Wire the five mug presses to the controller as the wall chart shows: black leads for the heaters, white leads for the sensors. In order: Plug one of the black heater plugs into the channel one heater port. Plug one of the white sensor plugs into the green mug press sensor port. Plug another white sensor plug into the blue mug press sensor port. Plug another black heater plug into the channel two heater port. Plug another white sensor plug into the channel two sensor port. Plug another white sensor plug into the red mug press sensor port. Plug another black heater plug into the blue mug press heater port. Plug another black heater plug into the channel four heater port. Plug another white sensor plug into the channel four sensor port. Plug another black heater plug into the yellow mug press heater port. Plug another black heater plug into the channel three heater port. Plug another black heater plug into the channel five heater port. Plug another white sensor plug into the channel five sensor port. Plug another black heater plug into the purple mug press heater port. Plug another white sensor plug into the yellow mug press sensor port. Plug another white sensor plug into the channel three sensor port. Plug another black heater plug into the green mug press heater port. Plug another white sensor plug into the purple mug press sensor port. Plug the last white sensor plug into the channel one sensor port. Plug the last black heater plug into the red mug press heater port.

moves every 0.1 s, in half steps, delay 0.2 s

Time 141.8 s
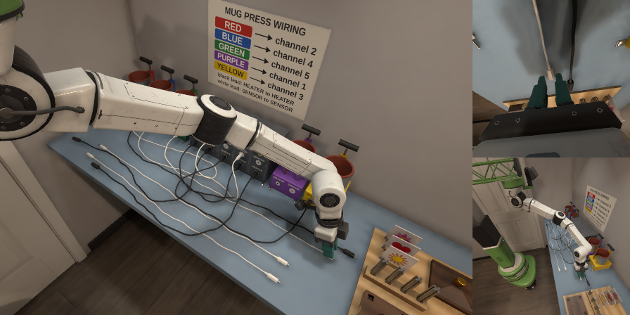C544 R580679343529594481555500584020e491593377

R500510500
hold
hold
R500500500500500500480
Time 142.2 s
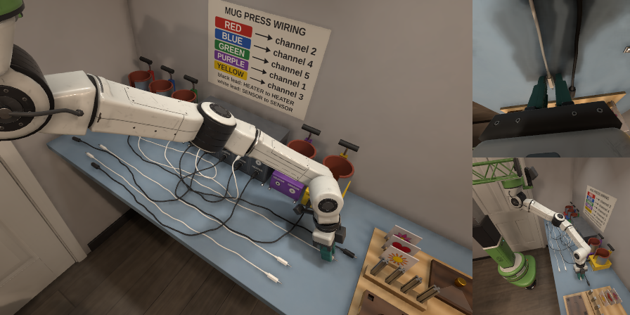C544 R581682343529594481555500584020e491595375

hold
hold
hold
hold
hold
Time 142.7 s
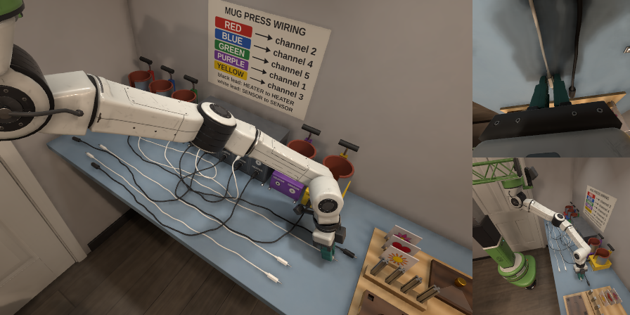C544 R581682343529594481555500584012e491595375

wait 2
R493484502e500484516
R487466509
R477442523500490500500
R464428533500476500500
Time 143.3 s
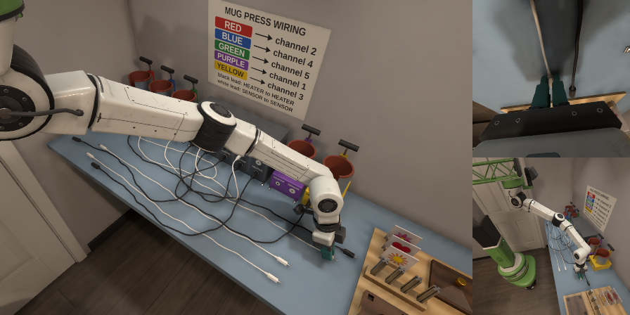C544 R580680343529594481555500584011e490592379

R450424550500460500500
R439432562499450502500e453438584
R434444571499442502500
R431456574499438502500
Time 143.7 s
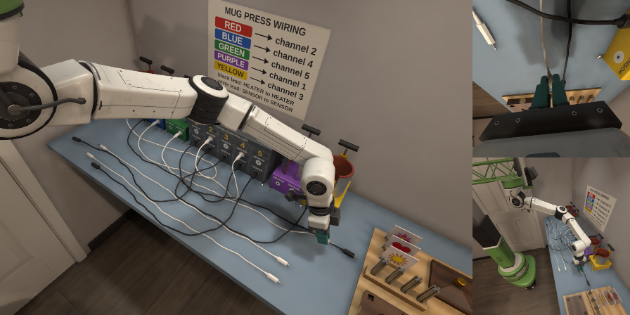C544 R571666351533594488535500594011e481581396

R432468572499438502500
R432478572499438502500e450474544
R432486572499436502500e452480538
R430492572500436500500e449492533
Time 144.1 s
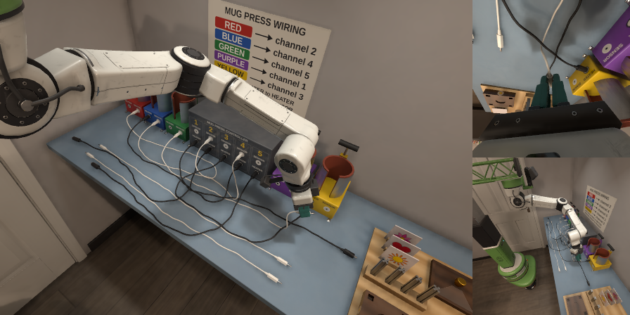C544 R557657366535594503492500600011e470574408

R427496573502438501500e446498530
R424500576501438502500e442500529
R418504579499440502500e434504529
R415504582500442500500e428506527
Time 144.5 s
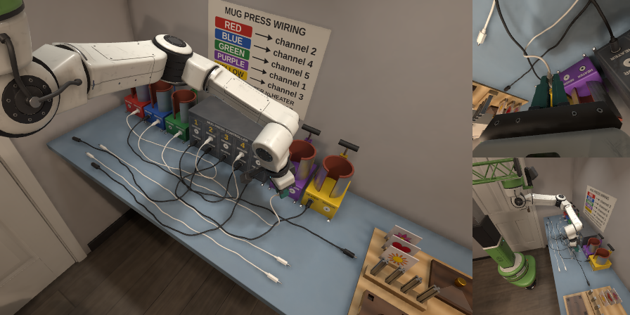C544 R541656382530594518448500585011e457573415

R422506576500454500500e431502524
R440512564500468500500
R471520552502482501500
R499526539
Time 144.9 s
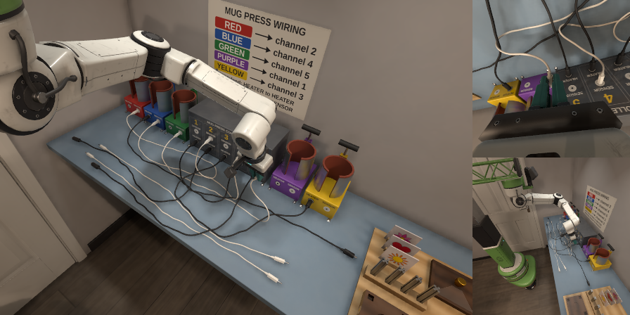C544 R524657398521594527420501560011e443574421

R512520530499498502500
R514508523
R511500513
hold
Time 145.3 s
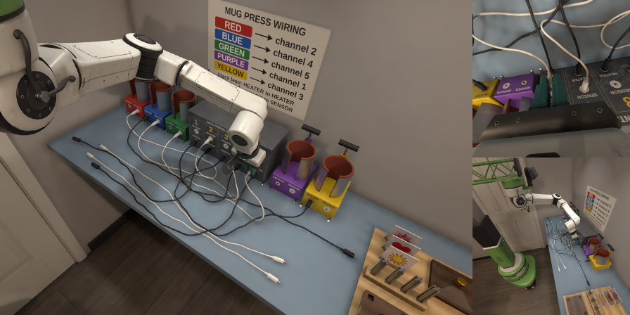C544 R524662407518594528416500555011e442576420

hold
hold
hold
hold
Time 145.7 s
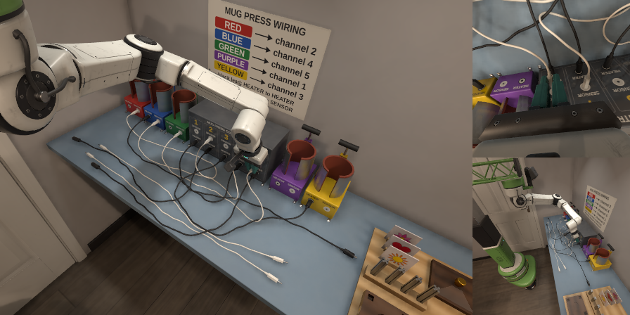C544 R525662408519594528417500555011e442576420

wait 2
R503500505
R506500510
R507500510
R509500513e502494501
R509500513e506492500
R510498517
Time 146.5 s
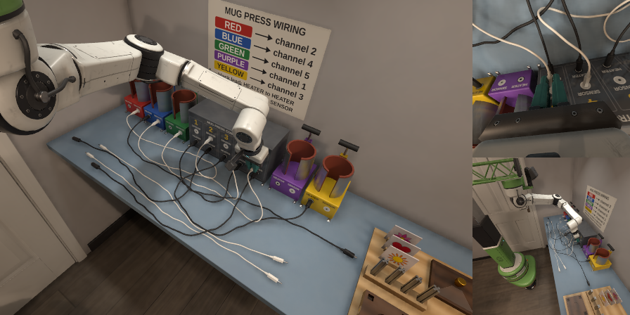C544 R526662410519594528417500555011e443576420

R512500518
R512500518
R510500515
hold
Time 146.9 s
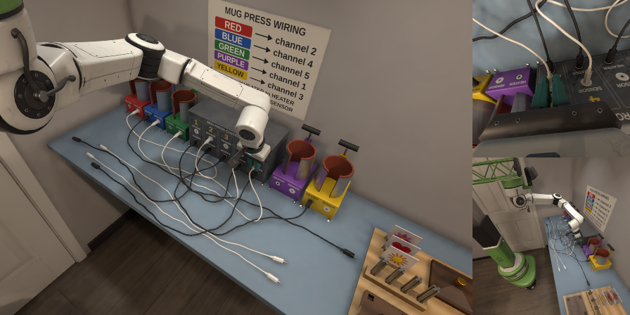C544 R527662412518595527417500555011e444575420

hold
R501500502
R498500499
R499500498
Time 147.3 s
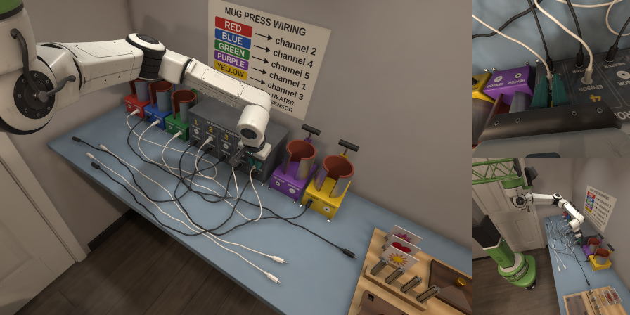C544 R528662412518594528416500555011e444576420

hold
hold
hold
R499500498500500500516
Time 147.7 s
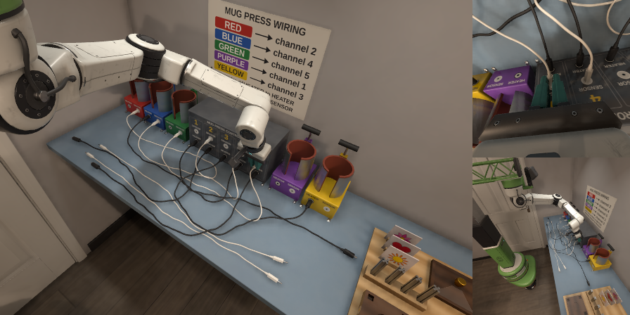C544 R528662412519594529417500555011e444576420

hold
hold
hold
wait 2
R498496499
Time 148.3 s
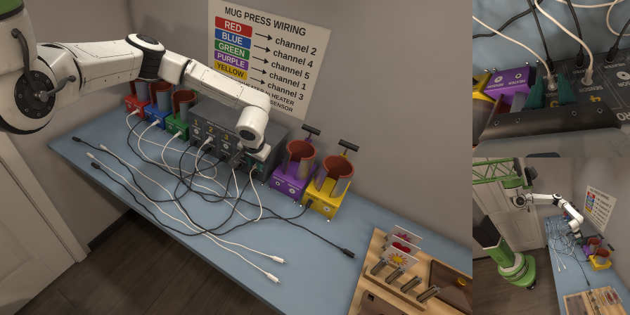C544 R528662412519594529417500555027e444576420

R493490490
R488480478500502500495
R487468457500510500500
R497462439502518501500e507472506
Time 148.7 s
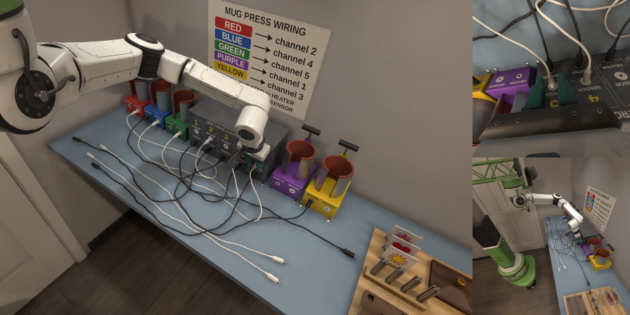C544 R526660410519594528417500556027e443575420

R531472428502532499500e539476494
R565488423502544501500e563490482
R581498425502554501500e572498474
R584502430502558499500e566500473
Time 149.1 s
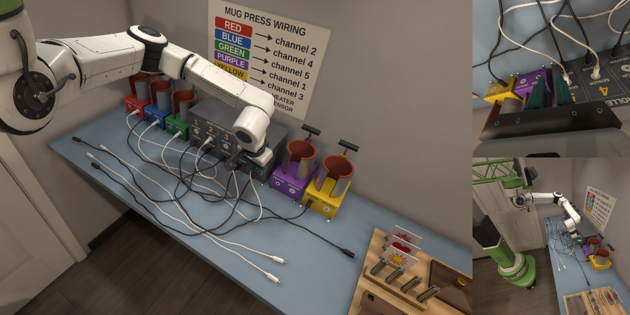C544 R532654395525594525431499573022e450571419

R581500434503560497500e560498473
R579502435503562497500e556500472
R576502436503562497500e552502471
R574502438503560497500e549508468
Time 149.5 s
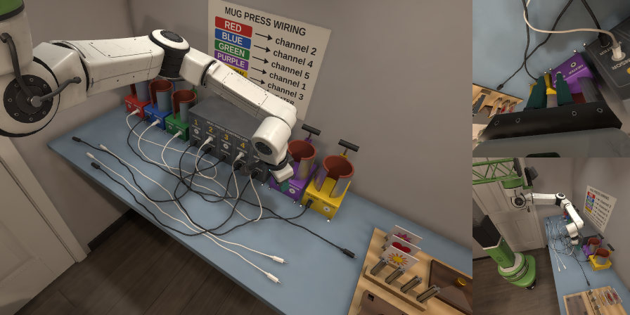C544 R550655381535593514469498595022e463571413

R574502438501560496500e547512466
R576504436502560494500e549520460
R583508434502560494500e554530449
R588510431501560496500e560534436
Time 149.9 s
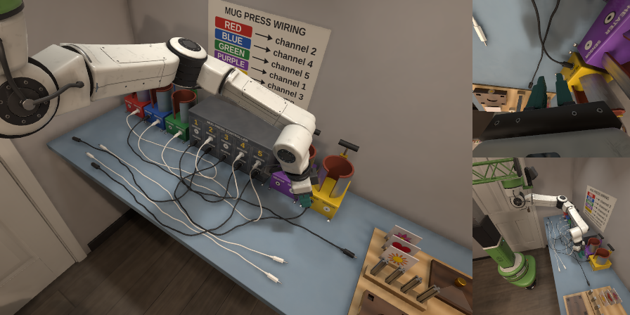C544 R566656368540592498513496599022e474573405

R588514431499552496500e562536426
R582516436499542496500
R566522450499528496500
R548528464501514498500
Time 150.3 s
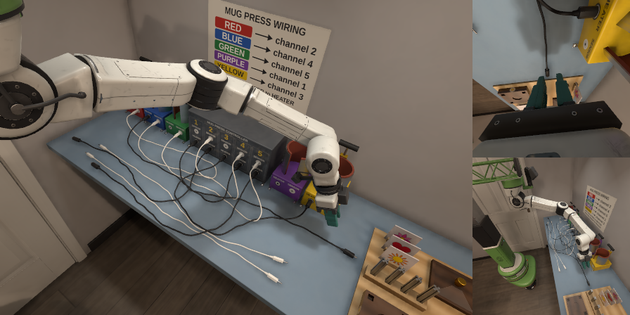C544 R585658353538591483550495587022e488581390

R531528478
R521524483
R510516493
hold
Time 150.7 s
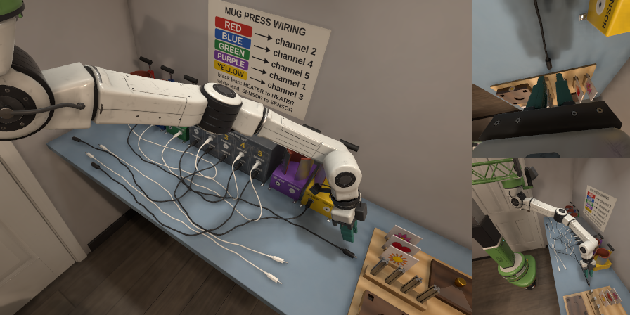C544 R592664347537591481555495583022e494586378

hold
R499500502500500500500
hold
hold
R503510497
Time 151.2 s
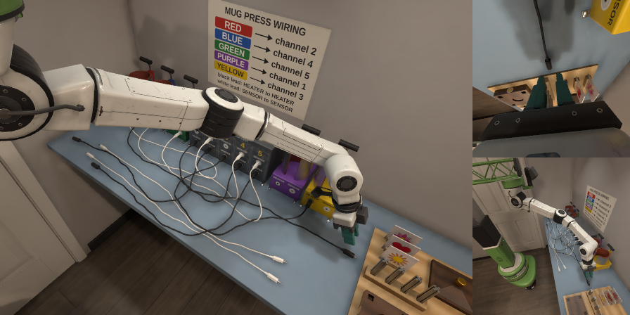C544 R593665347538591481555495583022e494586377

R508524494500502500500
R513544489500504500500
R516556488500504500500
R511556491
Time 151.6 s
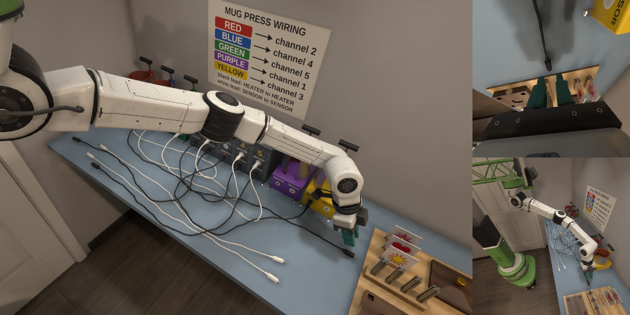C544 R594669346537591480556495583022e496589371

R505546495501502498500
R502534499
R500524500
hold
